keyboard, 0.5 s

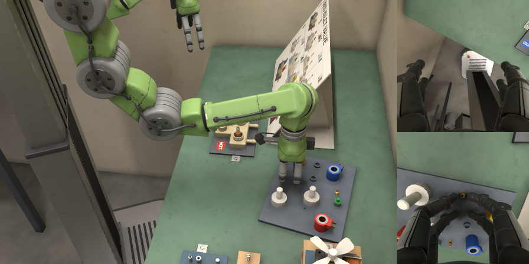R 163 875 736, 0 100 0, 17 0 99, 15, tips 18 -15 147, 18 15 147, -18 16 146, -18 -15 146. L -89 718 1208, 0 100 0, 25 0 -97, 126, tips 18 74 147, 18 -74 147, -18 -74 147, -18 74 147. Base. Camera 908, -6 69 72, 100 9 0

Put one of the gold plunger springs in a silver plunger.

R> f5 x6 thumb 0 4 0 index 0 -4 0 middle 0 -2 0 ring 0 3 0
